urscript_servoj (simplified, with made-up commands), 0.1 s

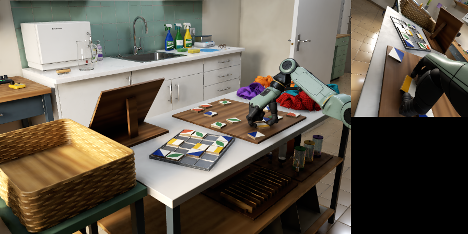R joints 5 3 111 37 -102 -67, 479 92 14, 0 0 -100, 27 96 0, 31, tips 21 21 130, 21 91 132, 8 52 89, -13 48 79. Torso joints 673. Base. Camera -402 1028 488, 82 -48 -32, -51 -86 -2
servoj([0.0820, 0.0471, 1.9322, 0.6470, -1.7823, -1.1696])
rq_move(187)
set_thumb([0.021, 0.021, 0.130])
set_index([0.021, 0.091, 0.132])
set_middle([0.008, 0.052, 0.089])
set_ring([-0.013, 0.048, 0.079])
set_torso([0.673])
set_base([0.000, 0.000, 0.0000])

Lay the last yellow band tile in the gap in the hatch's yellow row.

rq_move(202)
set_thumb([0.022, 0.026, 0.128])
set_index([0.023, 0.085, 0.130])
set_ring([-0.013, 0.049, 0.079])
